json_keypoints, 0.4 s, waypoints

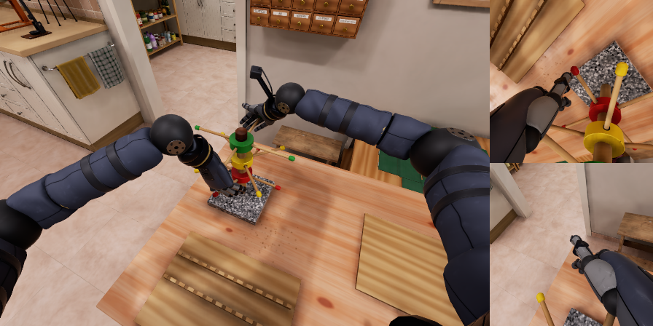R 675 -89 215, 6 71 -71, 88 -37 -30, 0, tips 56 104 75, 21 106 124, 4 107 126, -13 107 121, -32 103 103. L 509 -48 219, 60 -67 -44, 55 -6 83, 0, tips 56 -104 75, 21 -105 125, 4 -106 126, -12 -107 122, -32 -102 104. Base. Head -10 47. Camera 129 -13 640, 67 -12 -73, -17 -99 0
{"right": {"points": [667.7, -174.2, 299.4, 665.8, -85.8, 217.7, 683.4, -93.1, 211.8], "thumb": [55.7, 103.7, 74.7], "index": [20.7, 105.9, 124.1], "middle": [3.8, 106.8, 125.6], "ring": [-12.7, 106.9, 121.5], "little": [-31.9, 103.0, 102.9]}, "left": {"points": [437.3, 32.0, 272.0, 514.7, -48.9, 227.5, 503.8, -47.7, 210.8], "thumb": [55.7, -103.6, 74.8], "index": [20.7, -104.7, 124.5], "middle": [4.0, -106.5, 125.6], "ring": [-12.4, -106.8, 121.6], "little": [-31.6, -102.1, 103.7]}, "base": [0.0, 0.0, 0.000], "head": [-0.169, 0.819]}

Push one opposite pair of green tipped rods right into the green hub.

{"right": {"points": [657.7, -165.8, 298.7, 657.4, -77.9, 216.4, 675.0, -85.5, 210.7], "thumb": [55.8, 103.7, 74.7], "index": [20.7, 105.9, 124.2], "middle": [3.8, 107.0, 125.8], "little": [-32.3, 103.8, 102.3]}, "left": {"points": [448.0, 24.6, 273.7, 525.1, -56.0, 228.4, 514.1, -54.8, 211.7], "thumb": [55.8, -103.8, 74.8], "index": [20.7, -106.0, 124.0], "middle": [4.0, -106.3, 125.6], "ring": [-12.3, -106.6, 121.7], "little": [-31.9, -103.7, 103.3]}}
